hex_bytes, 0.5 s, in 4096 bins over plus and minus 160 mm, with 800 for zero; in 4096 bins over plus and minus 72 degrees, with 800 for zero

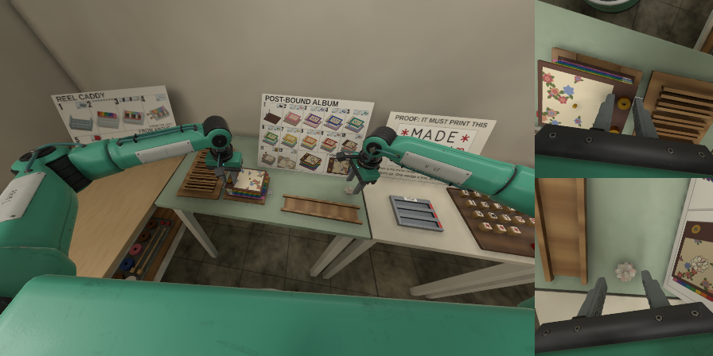R 326 540 413, 0 100 1, -9 -1 100, 52. L -140 509 414, 0 100 0, -100 0 8, 28. Camera 1392, 0 77 64, 100 0 0

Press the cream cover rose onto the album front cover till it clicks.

80080080080080080087D8008048087FD801167BF4
